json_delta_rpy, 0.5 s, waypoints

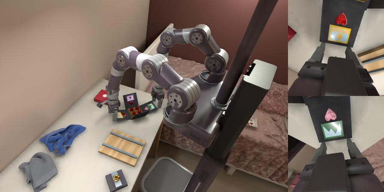R 344 -148 792, -2 0 -100, 89 -45 -2, 68. L 493 148 794, 2 1 -100, -89 45 -1, 68. Base. Camera -119 751 1676, 42 -65 -63, -80 -60 9

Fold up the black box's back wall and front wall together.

{"right": {"position": {"x": 57.6, "y": -10.3, "z": 8.7}, "rotation": {"roll": 0.4, "pitch": -0.8, "yaw": 20.2}, "grip": 0.72}, "left": {"position": {"x": -56.9, "y": 10.1, "z": 7.4}, "rotation": {"roll": -0.3, "pitch": 1.1, "yaw": 20.1}}, "base": {"forward": 0.0, "left": -0.1, "turn_left": 0.0}}
